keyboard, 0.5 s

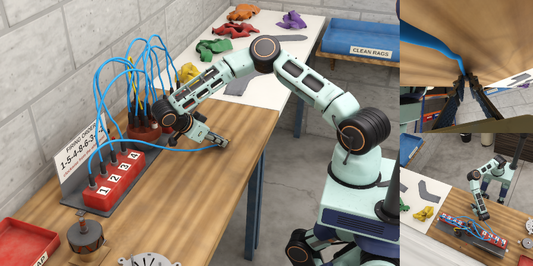R 52 896 1263, 62 67 42, -54 -2 84, 13. Base. Camera 924, -1 56 83, 100 2 0

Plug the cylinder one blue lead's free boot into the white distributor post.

> a16 r51 s6 k2 e9 j17 x13
